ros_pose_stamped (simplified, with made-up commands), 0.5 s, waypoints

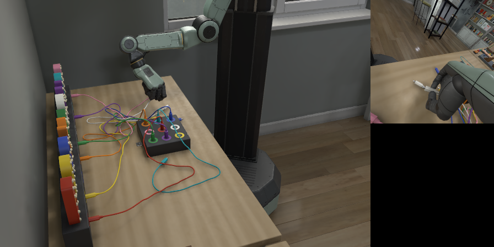R 360 -321 58, -11 -6 -99, 40 91 -10, 0, tips 22 43 128, 24 68 130, 8 54 76, -14 51 67. Base. Camera 1710 186 840, -82 -22 -53, -26 97 -1
pose: {position: {x: 0.3603, y: -0.3209, z: 0.0585}, orientation: {x: -0.208, y: -0.976, z: 0.041, w: 0.049}}
gripper: {position: 0.0000}
thumb: {thumb_x: 0.0220, thumb_y: 0.0426, thumb_z: 0.1281}
index: {index_x: 0.0245, index_y: 0.0679, index_z: 0.1302}
middle: {middle_x: 0.0079, middle_y: 0.0541, middle_z: 0.0758}
ring: {ring_x: -0.0138, ring_y: 0.0511, ring_z: 0.0672}
base: {forward: 0.0000, left: 0.0000, turn_left: 0.000}

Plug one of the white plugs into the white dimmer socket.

pose: {position: {x: 0.3739, y: -0.3114, z: 0.1310}, orientation: {x: -0.274, y: -0.952, z: 0.122, w: -0.061}}
gripper: {position: 0.0009}
thumb: {thumb_x: 0.0250, thumb_y: 0.0602, thumb_z: 0.1186}
index: {index_x: 0.0277, index_y: 0.0523, index_z: 0.1202}
middle: {middle_x: 0.0079, middle_y: 0.0537, middle_z: 0.0760}
ring: {ring_x: -0.0137, ring_y: 0.0511, ring_z: 0.0671}
base: {forward: -0.0001, left: 0.0000, turn_left: 0.000}
